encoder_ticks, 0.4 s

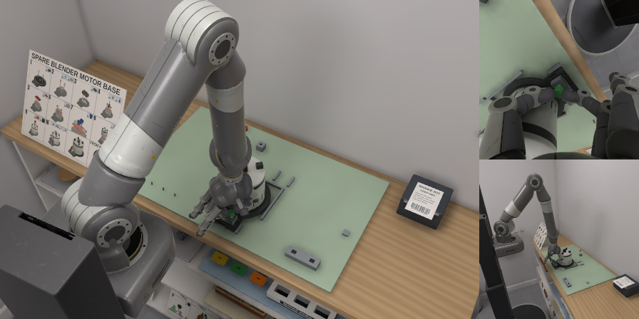R joints 29 36 11 137 -21 7 -138, 407 -93 70, 6 6 -100, -70 71 0, 11, tips 0 -19 158, 30 99 175, 0 15 159, -30 103 173. Torso joints 933. Base. Camera -338 -505 1197, 61 31 -73, 43 -90 -2
2382,2461,2174,3605,1813,2123,478,11,0,-19,158,30,99,175,0,15,159,-30,103,173,933,0,0,2048

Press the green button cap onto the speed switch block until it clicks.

2377,2470,2168,3602,1813,2114,482,0,0,-11,153,30,99,175,0,1,152,-30,108,170,933,0,0,2048
